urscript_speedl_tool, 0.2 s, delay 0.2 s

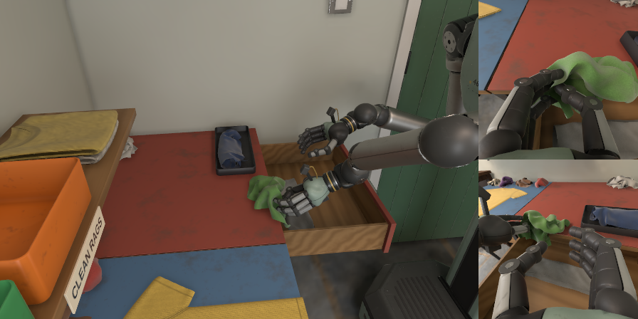R 210 608 993, -86 34 -38, -40 -1 91, 35, tips 0 -27 145, 23 26 146, 0 26 147, -23 25 147. L 107 685 809, -87 49 -1, -2 0 100, 0, tips 0 2 142, 23 0 143, 0 -13 147, -23 -1 143. Base. Camera 1511, -1 54 84, 100 3 0

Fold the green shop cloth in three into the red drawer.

speedl(in_tool([0.000, 0.000, 0.000, 0.00, 0.00, 0.00]), a=5) # right
rq_move(184) # right
set_thumb([0.000, 0.000, 0.000]) # right
set_index([0.000, 0.000, 0.000]) # right
set_middle([0.000, 0.000, 0.000]) # right
set_ring([0.000, 0.000, 0.000]) # right
speedl(in_tool([0.103, 0.011, -0.035, -0.09, -0.12, 0.08]), a=5) # left
rq_move(255) # left
set_thumb([0.000, 0.000, 0.000]) # left
set_index([0.000, 0.005, -0.004]) # left
set_middle([0.000, 0.000, 0.000]) # left
set_ring([0.000, 0.000, 0.000]) # left
set_base([0.000, 0.000, 0.00])
